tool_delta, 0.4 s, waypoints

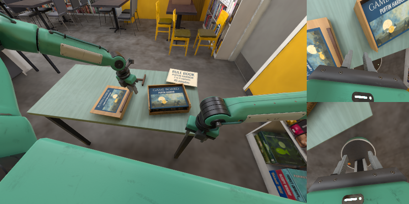R 188 494 192, 1 100 0, 92 0 -39, 59. L -120 482 471, 24 97 2, 82 -19 -55, 31. Base. Camera 642, 0 78 62, 100 0 0

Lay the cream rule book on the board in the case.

R500500500500500500500 L477445484522489461500 B500500500
